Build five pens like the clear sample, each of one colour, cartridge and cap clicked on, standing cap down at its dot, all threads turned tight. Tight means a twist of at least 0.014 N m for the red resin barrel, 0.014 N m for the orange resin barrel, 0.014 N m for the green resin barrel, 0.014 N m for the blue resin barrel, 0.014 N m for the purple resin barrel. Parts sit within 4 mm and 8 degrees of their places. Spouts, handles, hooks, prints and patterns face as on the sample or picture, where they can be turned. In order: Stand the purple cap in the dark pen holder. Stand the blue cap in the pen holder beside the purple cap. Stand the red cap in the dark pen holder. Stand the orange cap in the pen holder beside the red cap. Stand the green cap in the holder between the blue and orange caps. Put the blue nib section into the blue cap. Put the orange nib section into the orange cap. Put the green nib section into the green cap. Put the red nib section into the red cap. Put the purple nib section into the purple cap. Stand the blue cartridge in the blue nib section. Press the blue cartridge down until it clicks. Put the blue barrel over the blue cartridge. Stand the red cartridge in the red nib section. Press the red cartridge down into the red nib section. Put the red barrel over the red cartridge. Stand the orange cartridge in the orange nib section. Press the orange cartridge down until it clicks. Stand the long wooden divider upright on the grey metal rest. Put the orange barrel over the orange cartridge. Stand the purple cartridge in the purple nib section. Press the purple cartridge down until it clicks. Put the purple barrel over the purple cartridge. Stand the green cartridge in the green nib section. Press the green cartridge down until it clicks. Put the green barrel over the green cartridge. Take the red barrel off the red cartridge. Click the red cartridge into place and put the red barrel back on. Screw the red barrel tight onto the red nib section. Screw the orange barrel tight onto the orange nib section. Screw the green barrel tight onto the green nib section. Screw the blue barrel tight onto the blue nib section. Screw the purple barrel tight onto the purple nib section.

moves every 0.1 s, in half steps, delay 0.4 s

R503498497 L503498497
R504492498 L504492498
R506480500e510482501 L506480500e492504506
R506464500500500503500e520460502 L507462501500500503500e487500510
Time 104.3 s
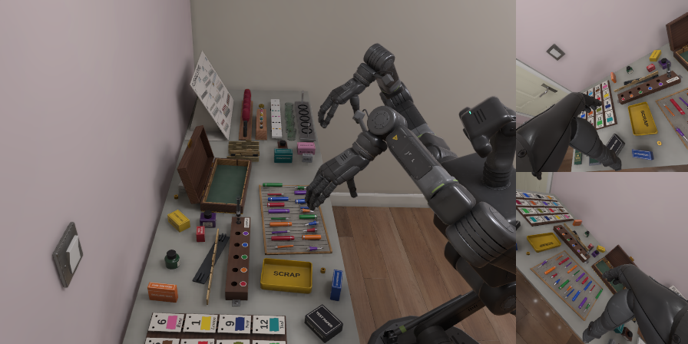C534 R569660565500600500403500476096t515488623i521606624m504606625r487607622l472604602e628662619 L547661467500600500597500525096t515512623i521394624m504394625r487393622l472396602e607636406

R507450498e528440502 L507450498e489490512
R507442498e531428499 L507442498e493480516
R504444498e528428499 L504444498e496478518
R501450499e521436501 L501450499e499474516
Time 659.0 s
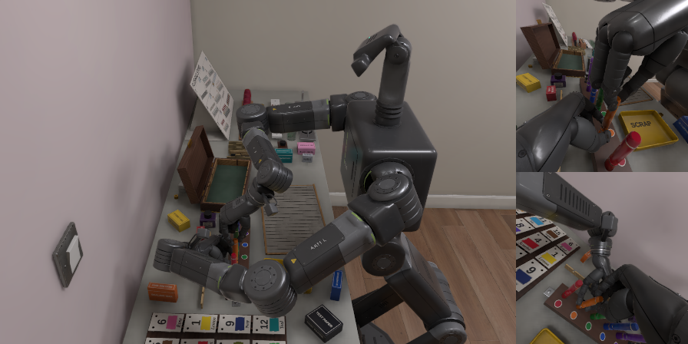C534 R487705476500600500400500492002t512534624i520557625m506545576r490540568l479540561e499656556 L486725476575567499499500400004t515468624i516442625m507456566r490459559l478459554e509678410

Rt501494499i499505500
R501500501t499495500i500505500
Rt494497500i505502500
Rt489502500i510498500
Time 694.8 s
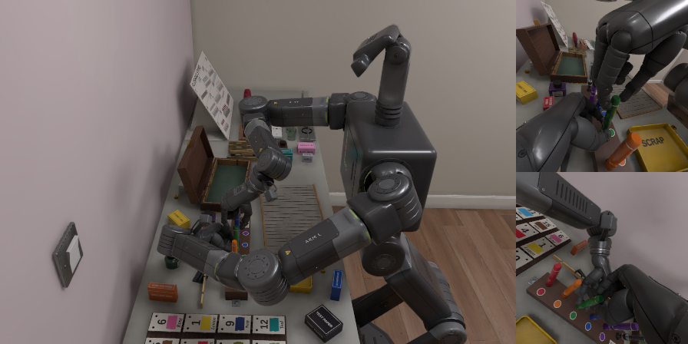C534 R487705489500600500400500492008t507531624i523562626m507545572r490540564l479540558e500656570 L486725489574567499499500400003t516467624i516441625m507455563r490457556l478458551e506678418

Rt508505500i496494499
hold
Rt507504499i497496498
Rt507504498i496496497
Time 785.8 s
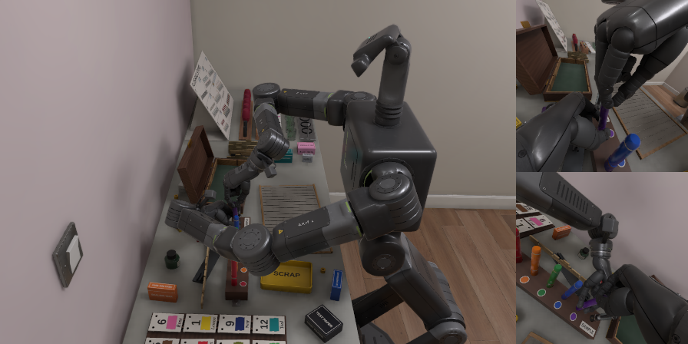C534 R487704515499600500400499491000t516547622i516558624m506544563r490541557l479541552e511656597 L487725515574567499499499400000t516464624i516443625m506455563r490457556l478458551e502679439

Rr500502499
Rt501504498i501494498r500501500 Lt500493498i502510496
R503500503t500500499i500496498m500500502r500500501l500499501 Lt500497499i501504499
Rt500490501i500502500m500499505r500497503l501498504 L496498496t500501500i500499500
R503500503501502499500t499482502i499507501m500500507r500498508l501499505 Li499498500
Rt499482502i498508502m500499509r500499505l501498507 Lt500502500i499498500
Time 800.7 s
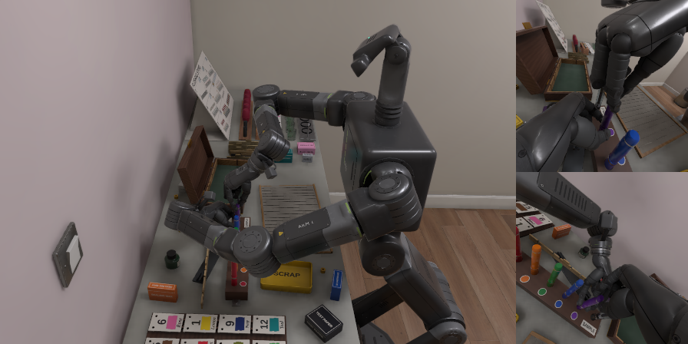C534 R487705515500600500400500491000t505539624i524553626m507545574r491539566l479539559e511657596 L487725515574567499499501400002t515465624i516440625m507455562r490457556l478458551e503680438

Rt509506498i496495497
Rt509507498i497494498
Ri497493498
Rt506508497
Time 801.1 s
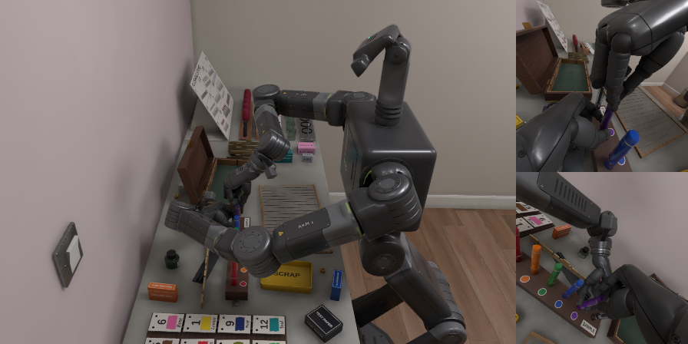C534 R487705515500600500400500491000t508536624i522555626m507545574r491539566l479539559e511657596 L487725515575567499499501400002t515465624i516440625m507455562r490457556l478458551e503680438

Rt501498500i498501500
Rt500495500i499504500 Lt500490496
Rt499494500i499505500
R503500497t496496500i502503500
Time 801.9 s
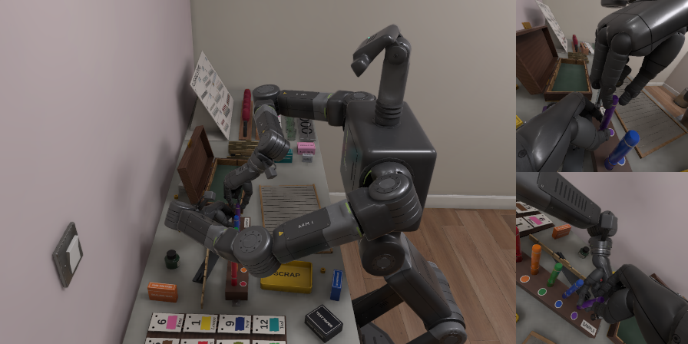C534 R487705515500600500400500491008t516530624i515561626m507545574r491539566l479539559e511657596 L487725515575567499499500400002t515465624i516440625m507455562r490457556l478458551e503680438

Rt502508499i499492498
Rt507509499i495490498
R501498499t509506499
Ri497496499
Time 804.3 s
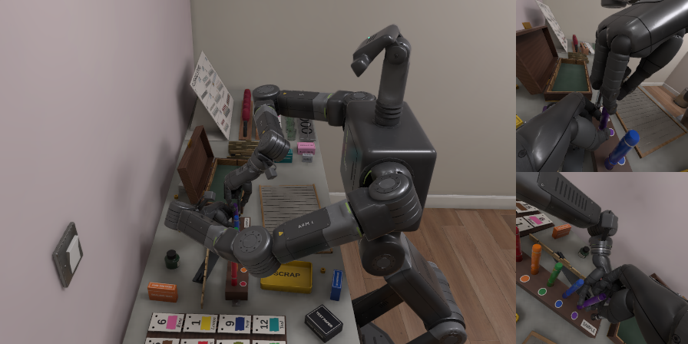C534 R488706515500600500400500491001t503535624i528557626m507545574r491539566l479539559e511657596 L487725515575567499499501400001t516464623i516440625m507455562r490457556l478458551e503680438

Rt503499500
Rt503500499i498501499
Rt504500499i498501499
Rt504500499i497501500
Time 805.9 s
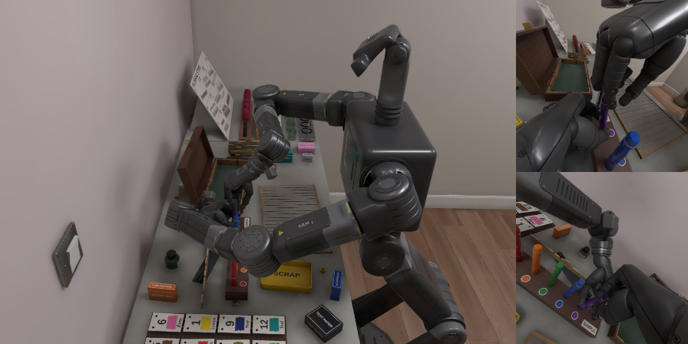C534 R488705514500600499400500491006t516531624i516559626m507545574r491539566l479539559e511657596 L487725515574567500499501400001t515463624i516441625m507455562r490457556l478458551e503680439

Ri499501500m500499500r499501500
Ri499502500
Rt499504500i499499500
Rt500506500
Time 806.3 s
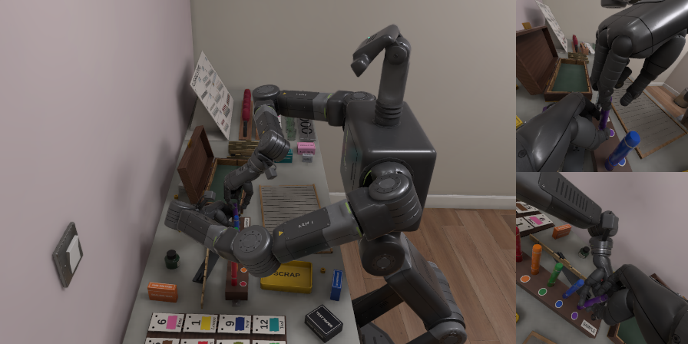C534 R488705515500600500400500491009t515530624i516562626m507545574r491539566l479539559e511657596 L487725515574567499499501400001t516463624i516441625m507455562r490457556l478458551e503680439

hold
Rt500505500
Rt499505500
Rt499505500
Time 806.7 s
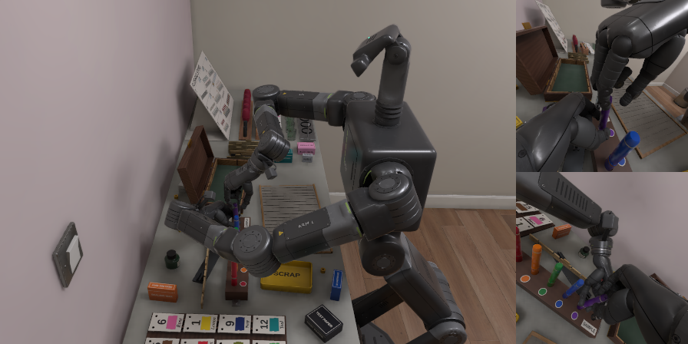C534 R488706515500600500400500491007t515532625i515563626m507544574r490540566l479539559e511657596 L487725515575567499499501400001t516464624i516441625m507455562r490457556l478458551e503680439

Rt500505500
Rt501501499i501496499
Rt501504498i501491498m500500499r500500499l500500499
Rt501505497i502490497m500500497r500500497l500500497
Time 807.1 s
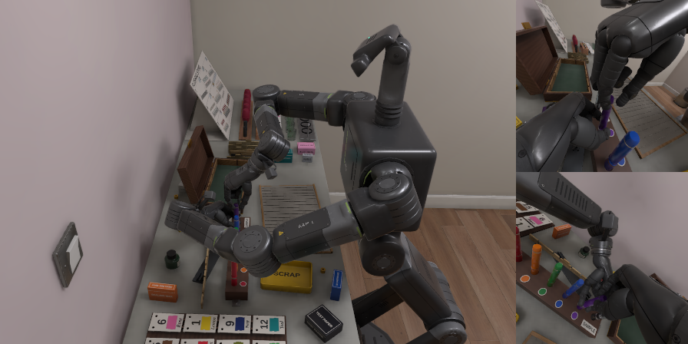C534 R488706515500600500400500491000t515538625i515562626m507544574r490540566l479539559e511657596 L487725515575567499499501400001t516464624i516441625m507455562r490457556l478458551e503680439

Rt500503499i501494499
Rt500503499m500500497r500500497
Ri500497499m500500497r500500497l501501498
Rt500504499i500495498m500500497l501501498
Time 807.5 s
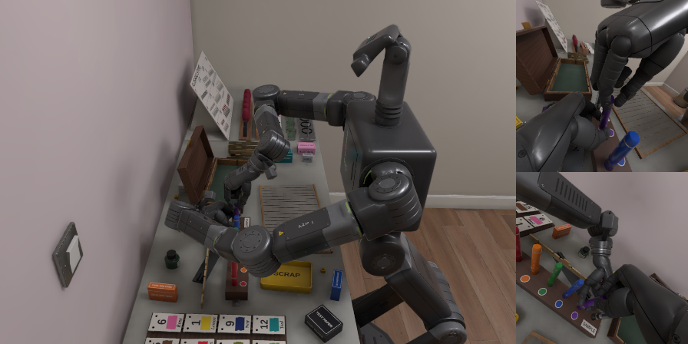C534 R488706515500600500400500491000t516541624i516559625m507544574r490540566l479539559e511657596 L487725515575567499499501400001t516464624i516441625m507455562r490457556l478458551e503680439

Rt500505499i501494498m500500497r500500497l501501498
Rt500505498i501494498l500500498
Rt500501499i501497499l500500499
Rt499493500i499503500m500500502r500500502l500500502 Lt500492497
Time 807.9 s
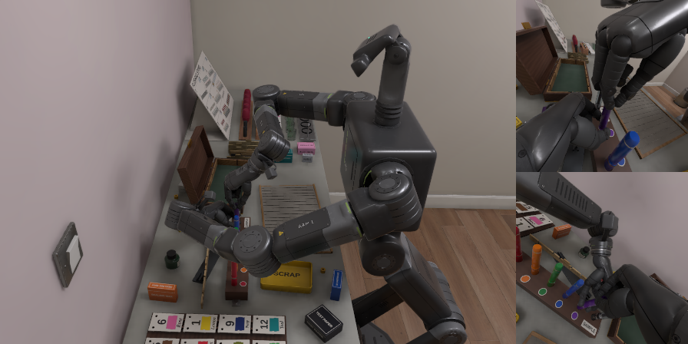C534 R488705515500600500400500491000t516543623i516556625m507544570r490540562l479540556e511657596 L487725515575567499499501400001t516464624i516441625m507455562r490457556l478458551e503680439

Rt499487502i498509501m499500505r500500504l500499502
Rt499486502i498510501l500499506
Ri498509501m500499504
Ri499506500m500500502r500500502l501499503
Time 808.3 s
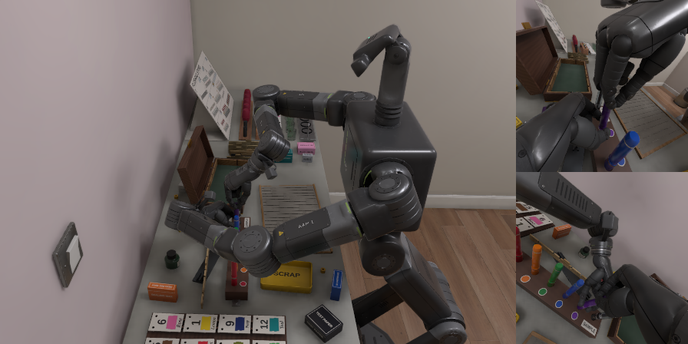C534 R488705514500600500400500491000t516544623i517554624m507544568r490540560l479540554e511657596 L487725515575567499499501400001t516464624i516441625m507455562r490457556l478458551e503680439

Ri499504501r500500502l501500501
hold
R501498501 Lt500495499i501510497
R500498508i500499500e506494511 Lt500498500i501506498m500500501r500500501
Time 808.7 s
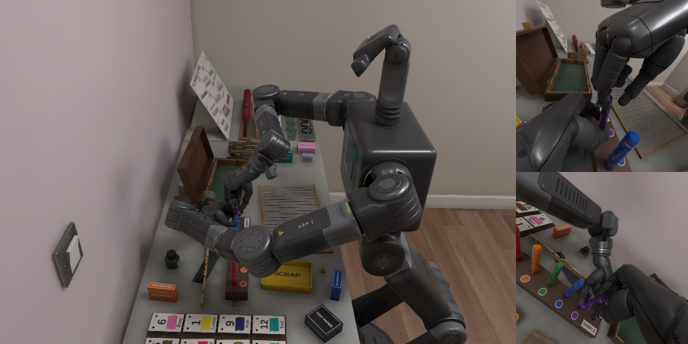C534 R488706515500600500400500491009t515530625i515564625m506543573r490540564l478539559e511657596 L487725515575567499499501400001t515464623i516441625m507455562r490457556l478458551e503680439

R502498510e506492511 Lm500501502r500501502l501501501
Ri500498499 Lm500501503
Ri500497499 Li501504499r500501502l501501502
Lm499500502
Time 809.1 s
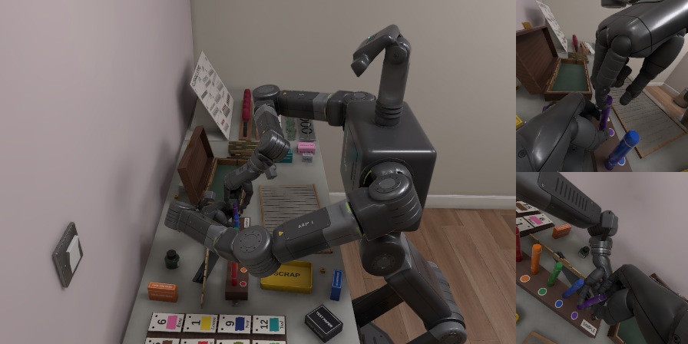C534 R487706515500600500400500491012t515529625i515568626m506544574r490540565l479539560e511657597 L487725515575567499499501400001t515464624i516441625m507455562r490457556l478458551e503680439

hold
Rt500504500i501496500 Lm500500501r500500501l500500501
Rt500506500i501495500
Ri500497500
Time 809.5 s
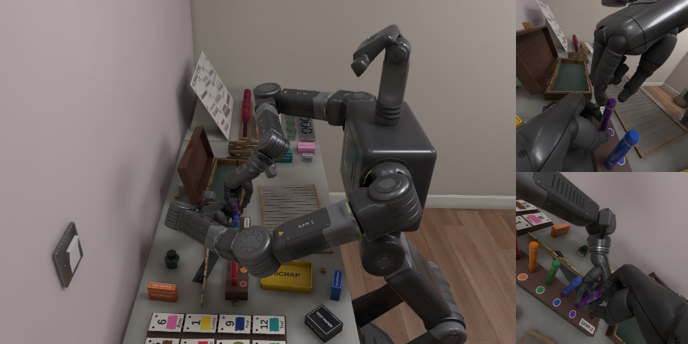C534 R488706516500600500400500491011t515529625i515566625m506544574r490540565l479539560e512656598 L487725515575567499499500400002t515466624i516441625m507456565r490458558l479459553e503680438

Rt500505500i500501500
Rt500505500 Lt500494498i500505498
Rt500505500
Rt500505500 Lr500500499l501500499
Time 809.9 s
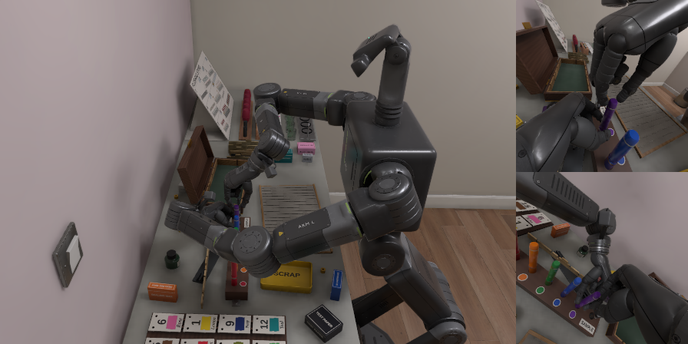C534 R487705516500600500400500492004t515534625i516563626m506544574r490540565l479539560e512656598 L487725515574567499499500400002t515466624i516441625m507456566r490458559l478459554e503680438

Rt500505500 Lt500494498i501506498
Rt500503498i500494498l500500499 Lt500493498m500500499
Rt501506497i501490497m500500497r500501498l500500497 Lr500499499l500499499
Rt500503498i500493498r500500497 Lm500500498
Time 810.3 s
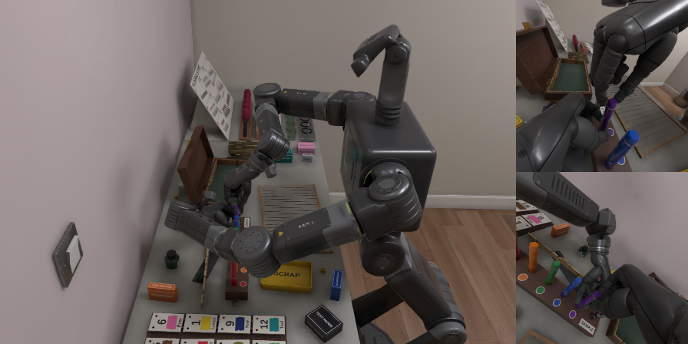C534 R487705516500600500400500492000t515539625i515565626m506544574r490540565l479539560e512656598 L487725515575567499499500400002t515466624i516441625m507456566r490458559l478459554e503680438

Rt500503499m500500497 Lt501491498i501507499r500499499
Ri500498500m500500497r500500497l501500498 Lt501490497i501508498m500499498r500500498l500500499
Rm500500497l500501498 Lt501489497i501509498
Rm500500497r500501498 Lt500488496i501509496
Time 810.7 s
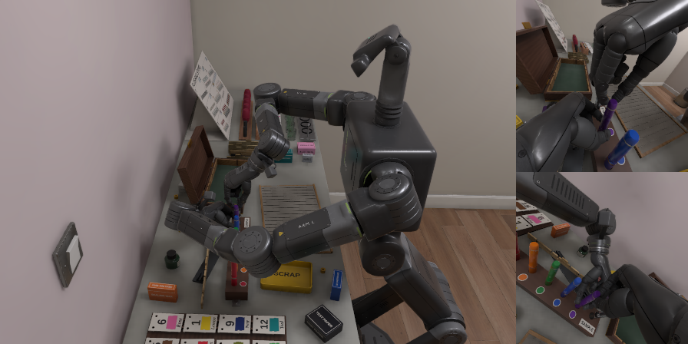C534 R487705516500600500400500492000t515543623i516561624m506544572r490540564l479539558e512656598 L487725514575567499499500400002t515466624i516442625m507456565r490457558l478459552e503680438

hold
Rt500501500i500499500m500500499 Lr500499499l500499499
Rt500499500i500500499m500500501r500499501l500499501
Ri500501500m500500502
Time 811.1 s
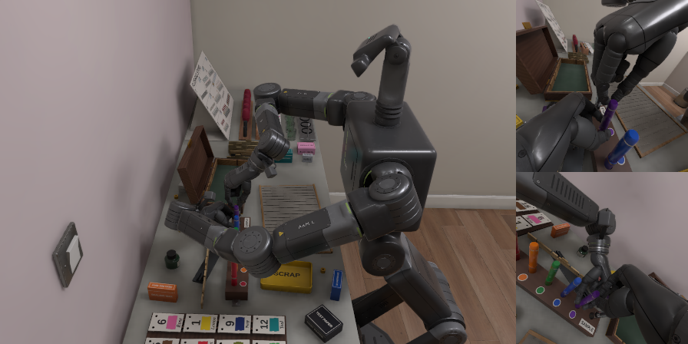C534 R487705516500600500400500492000t515543623i515561625m506544569r490540561l479540555e512656598 L487725515575567499499501400002t516466624i516443625m507455563r490457556l478459551e503680438

Rt500498500i500502500
Rt500497500i500502500l501500500
Rt500495500i500503500
Ri500503500
Rt500498500i500503500
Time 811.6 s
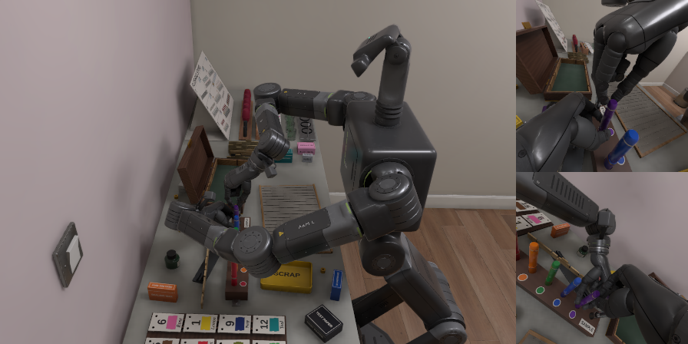C534 R487705516500600500400500492000t515542623i515563625m506544569r490540562l478539556e512656598 L487725515575567499499500400002t516465624i516442624m507455563r490457556l478458551e503680438

hold
hold
R503498494
R503498489
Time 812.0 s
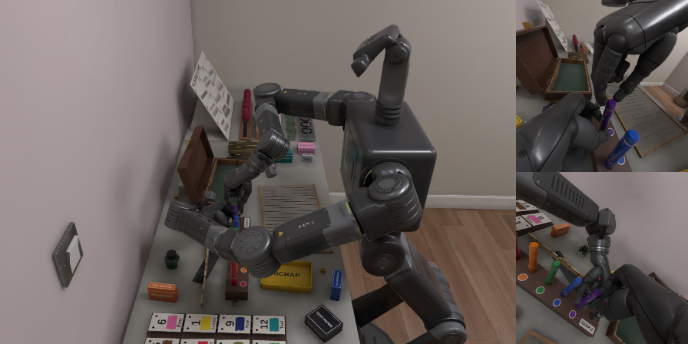C534 R487705516500600500400500492003t515538623i515566625m506544570r490540562l479539556e512656598 L487725515574567499499500400002t516465624i516442624m507455563r490457556l478458551e503680438

R503498489i500499500
hold
hold
Ri500498499
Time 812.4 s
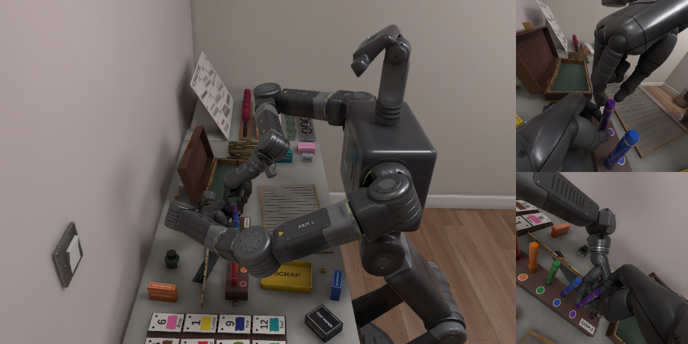C534 R488705516500600500400500492004t515538623i515568625m506544570r490540562l479539556e511657597 L487725515574567499499500400002t515465624i516442624m507455563r490457556l478458551e503680438

Ri500497499
Rt500500501i500501500m500499505r500501504l500500504
Rt500501501i500502501
Rm500500504
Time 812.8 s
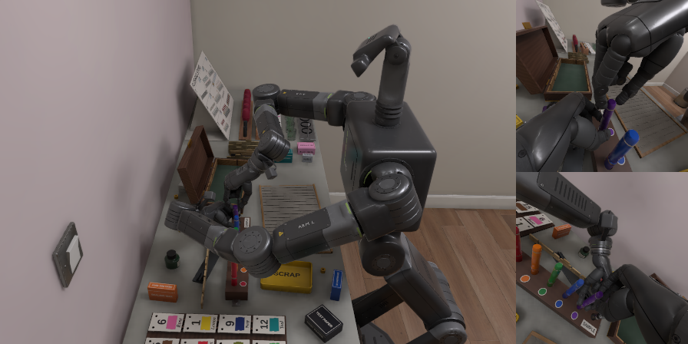C534 R488705515500600500400500491004t515538623i515568625m506544570r490540562l479539556e511657596 L487725515575567499499501400002t516465624i516442624m507455563r490457556l478458551e503680438

R501498499t500503500i500501500
Rt500504500
hold
Rt500501500i500499500
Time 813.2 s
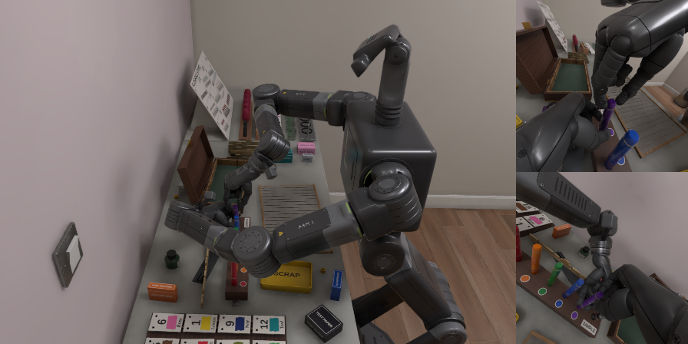C534 R488706515500600500400500491004t515538624i515570625m506543574r490540565l479539559e511657596 L487725515575567500499501400001t515465624i516442624m507455563r490457556l478458551e503680438

Rt501502498i501495499m500500499l500500499
Rt501506497i501491498m500500497r500500497l500500497
Rt501508497i501489498l501500497
Rt501506498i501492499m500500497
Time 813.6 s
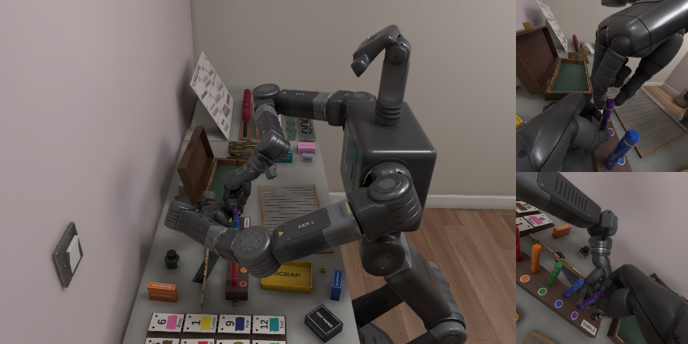C534 R488706515500600500400500491000t515542624i515570625m506544575r490541566l479539560e511657596 L487725515574567499499501400001t515465624i516442625m507455563r490457556l478458551e503680438

Rt501506498m500500497r500500497l501501498
Rt501507497i501492498m500500497l500500498
Rt501508497m500500497r500500497l500500498
Ri501491498m500500497r499500497l500500498
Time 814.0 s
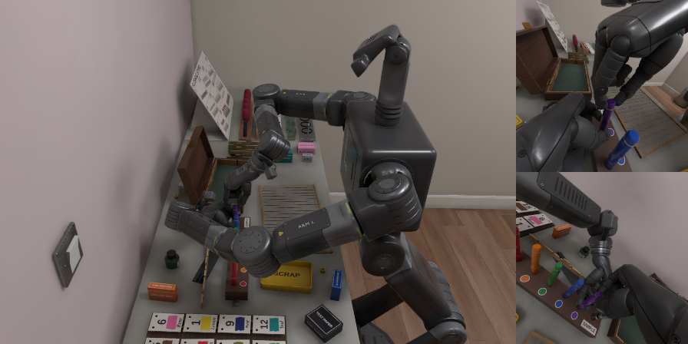C534 R488706515500600500400500492000t515543623i515567625m507544572r490540563l479539557e511657596 L487725515574567499499500400001t515465624i516442625m507455563r490457556l478458551e503680438

Rt501510497i501490498m500500501r500500501l500500499
Rt500502498i500498499m500500503l500500502
Rt500495500i500505500m500500504r500500504l500500503
Rt498495500i502504500m500500503r500500503l501500503
Rt494497500i506502500m500500503r500500503l501500503
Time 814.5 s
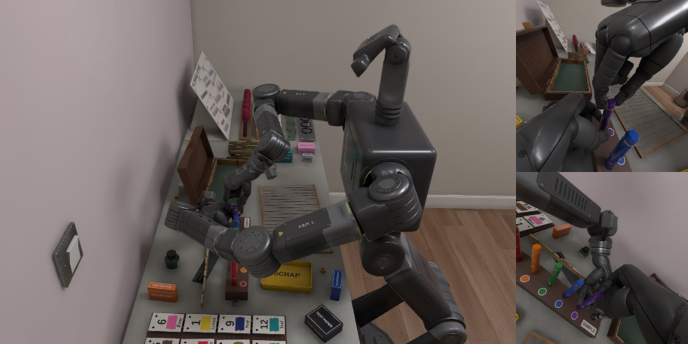C534 R488705515500600500400500491000t515543623i516567625m507544567r490540559l479540554e511657596 L487725515575567499499501400001t515465624i516442625m507455563r490457556l478458551e503680438

Rt490502500i510498500
Rt489505500i510495500m500501502r500500502
Rt493507500i506494500m500501502r500500502l500500501
Rt501508499i501492499l500500501
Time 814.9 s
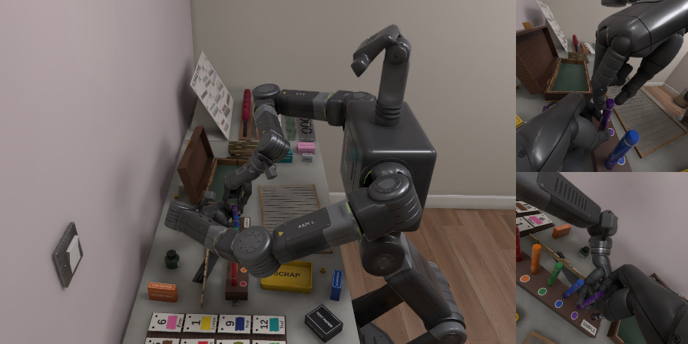C534 R488706515500600500400500491004t513539623i518571625m507544572r490540564l479540557e511657596 L487725515574567500499501400001t515465624i516442625m507455563r490457556l478458551e503680438

Rt507510498i496490498l500500501
Rt509510498i495490498m500500501r500500501l500500501
Rt508505500i496495499
Rt508505499
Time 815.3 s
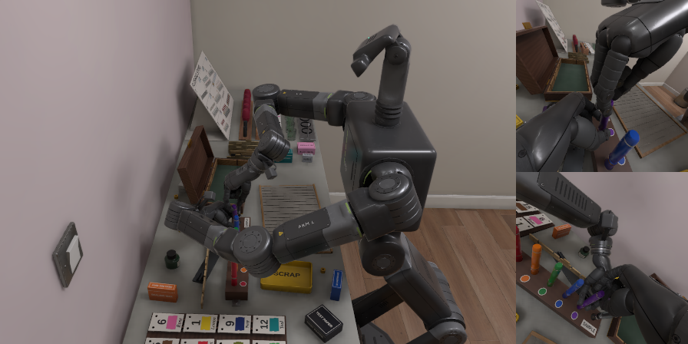C534 R488706515500600500400500491000t503545623i527565625m507544575r491540566l479539559e511657596 L487725515574567499499501400001t515465624i516442625m507455563r490457556l478458551e503680438

Ri497496498l500500501
Rt508506497i496495498m500500501
Rt508506497i496494498r500500501
Rt508507496i496493498
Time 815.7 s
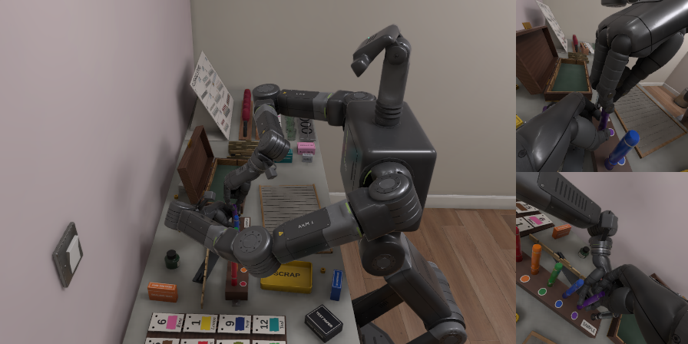C534 R488705515500600500400500491000t508547624i523562625m507545575r491540567l479539560e511657596 L487725515574567499499501400001t515464624i516442625m507455563r490457556l478458551e503680438

Rt507508496i496493498
Rt505507496
Rt503504498
Rt501492502i498508501
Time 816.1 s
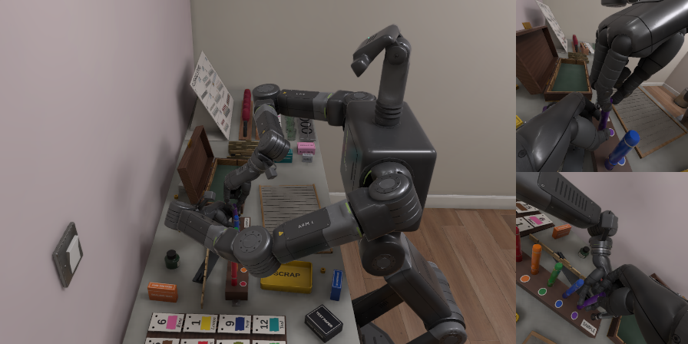C534 R488705515500600500400500491000t514546623i519564625m507545576r491540568l479539561e511657596 L487725515575567499499501400001t515464624i516441625m507455563r490457556l478458551e503680439

Rt501489502i498511501
Rt500489502 Lt502492497i502511497
Rt495494501i503506500
Rt490500500i509500500
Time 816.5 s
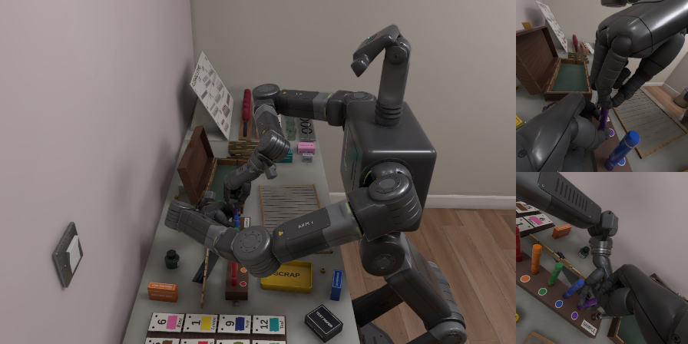C534 R488705515500600500400500491000t517549621i516561624m507545576r491540568l479539561e511657596 L487725515575567499499501400000t515463623i516440625m507455563r490457556l478458551e503680439

Rt486504500i512496500
Rt490507500i510494500
Rt497508500i504493500
Rt504510499i498491499
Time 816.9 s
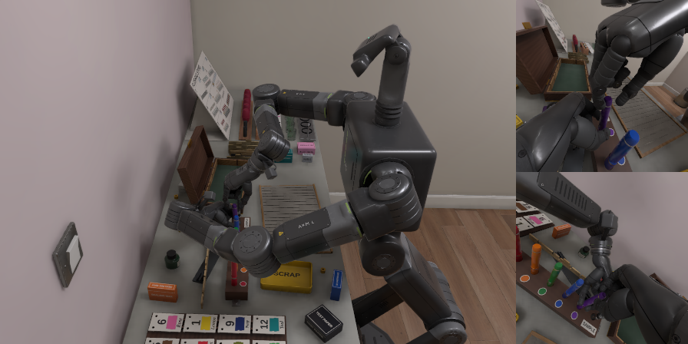C534 R488706515500600500400500491005t513539623i518571625m507545576r491540568l479539561e511657596 L487725515575567499499500400001t516464623i516441625m507455563r490457556l478458551e503680438

Rt508511498i495489498
Rt509507499i495493499
Rt508506498i497497499
Ri498498499
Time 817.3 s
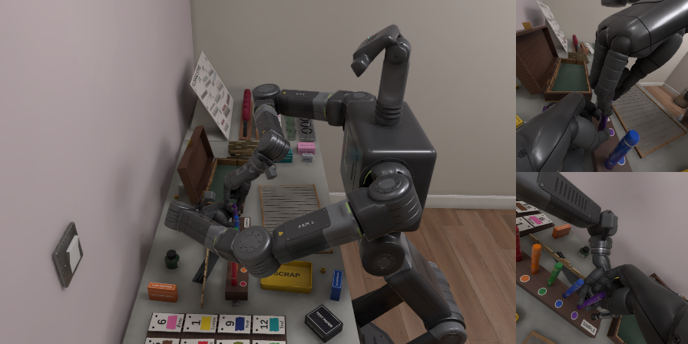C534 R488706515500600500400500491000t505546624i527564625m507545576r491540568l479539561e511657596 L487725515574567499499501400001t516464623i516441625m507455563r490457556l478458551e503680438

R501500499t507506497i498498498
Ri497498499
Rt505505497i496498499
Rt504504497i496499500
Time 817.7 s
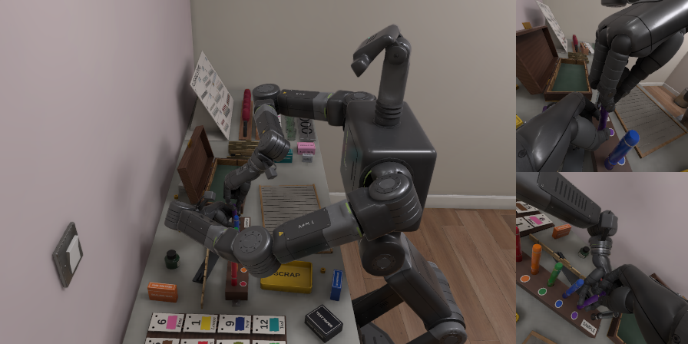C534 R488705515500600500400500491000t511548623i522559624m507545576r491540568l479539561e511657596 L487725515574567499499501400000t516464623i516442625m507455563r490457556l478458551e503680438

hold
Rt505504497
Rt503494502i498508502
Rt503491502i497511502
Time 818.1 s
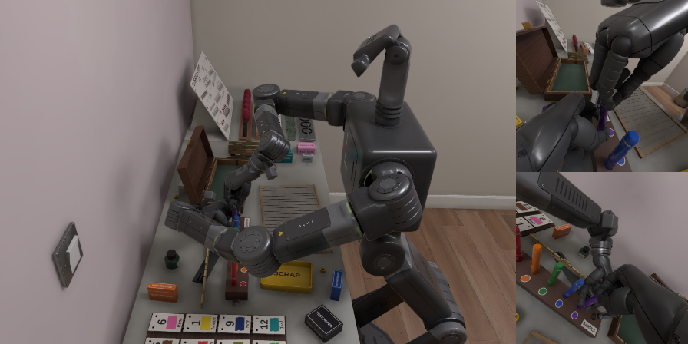C534 R488706515500600500400500491000t515549622i518559623m507545576r491540568l479539561e511657596 L487725515575567499499501400000t516463623i516441625m507455563r490457556l478458551e503680439

Rt502491501i497512501
Rt498493500i500509500
Rt492498500i506503500
Rt487502500i511498500
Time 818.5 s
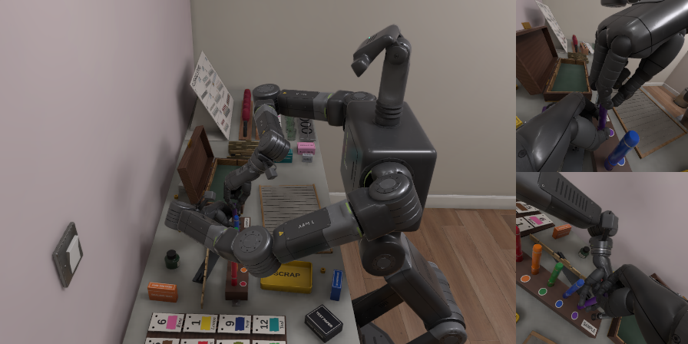C534 R488706514500600500400500491000t517545623i516563625m507545576r491540568l479539561e511657596 L487725515575567499499501400000t516463623i516441625m507455563r490457556l478458551e503680439

Rt487506500i512495500
Rt493507500i507494500
Rt501509499i500492499
Rt508511498i496490498
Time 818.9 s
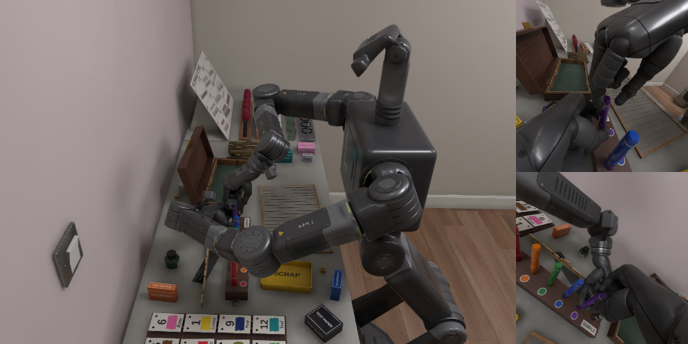C534 R488706515500600500400500492004t510539623i521571625m507545576r491540568l479539561e511657596 L487725515575567499499501400000t516463623i516441625m507455563r490457556l478458551e503680438

Rt509510498i495490498
Rt508506499i496496499
Rt507504499
Rt506504498i498501500
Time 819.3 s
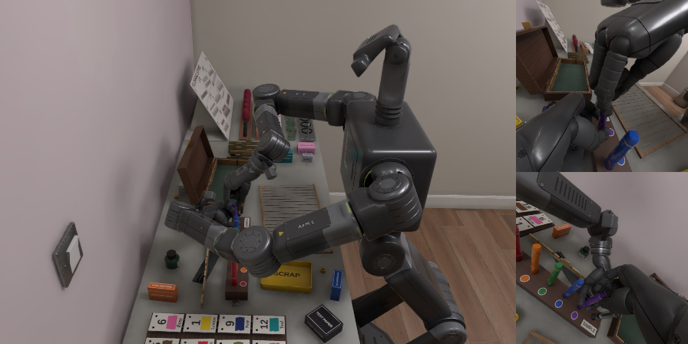C534 R488706515500600500400500492000t506547623i525561624m507545576r491540568l479539561e511657596 L487725515575567499499501400000t516463623i516442625m507455563r490457556l478458551e503680438

Rt505504497i498501500
Rt505504497i497500500
Rt505504497i497500500
Ri496499500
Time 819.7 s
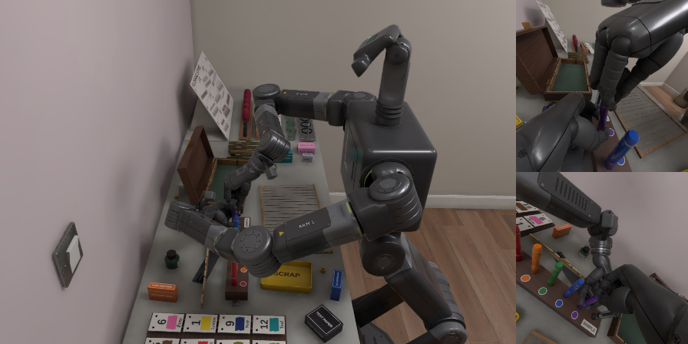C534 R488706515500600500400500491000t512549623i521557623m507545576r491540568l479539561e511657596 L487725515575567499499501400000t516463623i516442625m507455563r490457556l478458551e503680439

Rt506505498
Lt501493498i501511496
Rt504493502i497511502
Rt505491501i498514502
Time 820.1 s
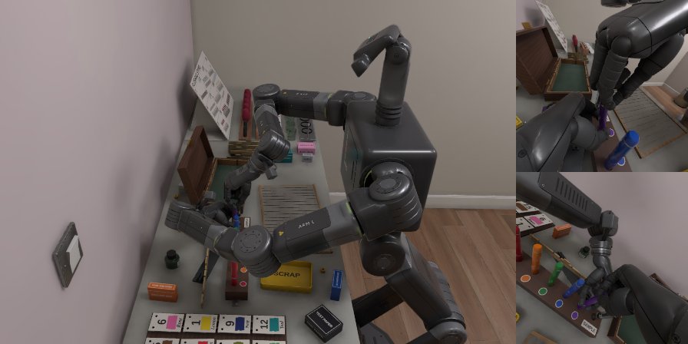C534 R488706515500600499400500491000t514548622i518558623m507545576r491540568l479539561e511657596 L487725515575567499499501400000t516463623i516442625m507455563r490457556l478458551e503680439

Rt502491501
Rt495495500i504508500
Rt488500500i509500500
Rt486505500i512496500
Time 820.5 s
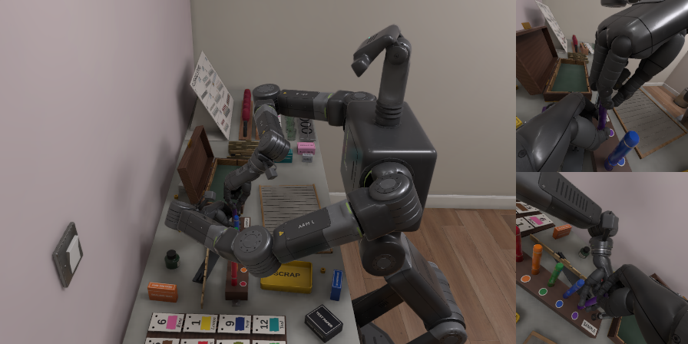C534 R488706514500600499400500491000t517543623i515563625m507545576r491540568l479539561e511657596 L487725515575567499499501400000t516463623i516442625m507455563r490457556l478458551e503680439

Rt491507500i509494500
Rt499508499i503493499
Rt506510498i497491498
Rt509511498i495490498
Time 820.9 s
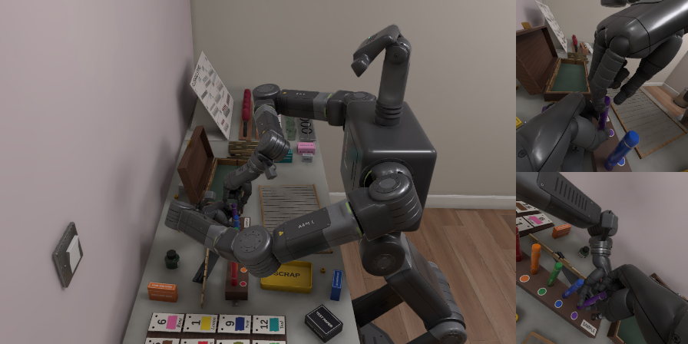C534 R488706515500600500400500492003t507540623i523570625m507545576r491540568l479539561e511657596 L487725515575567499499501400000t516463623i516442625m507455563r490457556l478458551e503680439

Rt508506499i496494499
hold
Rt506504499i498500500
Rt505504498i497500500
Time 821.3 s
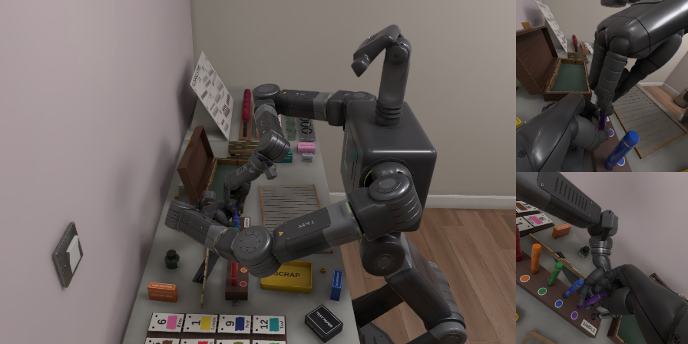C534 R488706515500600500400500491000t508548623i524560624m507545576r491540568l479539561e511657596 L487725515575567499499501400000t516463623i516443625m507455563r490457556l478458551e503680439

Rt505504497
Rt505504497i496500500
Rt505504497i496499499 Lt499492498
hold
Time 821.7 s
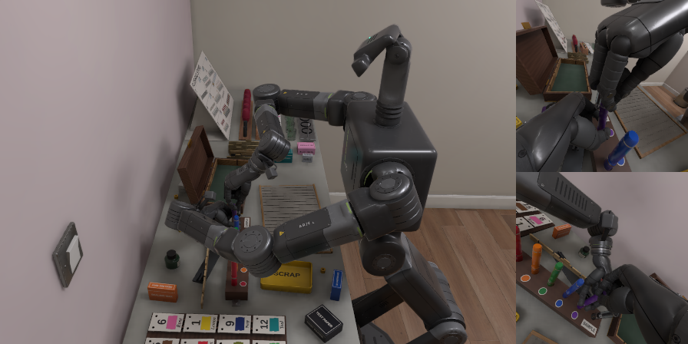C534 R488706515500600500400500491000t512549623i521557623m507545576r491540568l479539561e511657596 L487725515575567499499501400000t517463623i516443625m507455563r490457556l478458551e503680439

Rt506505497
Rt504494501i497510502
Rt505491501i498513502
R500500500t504491502i498514502
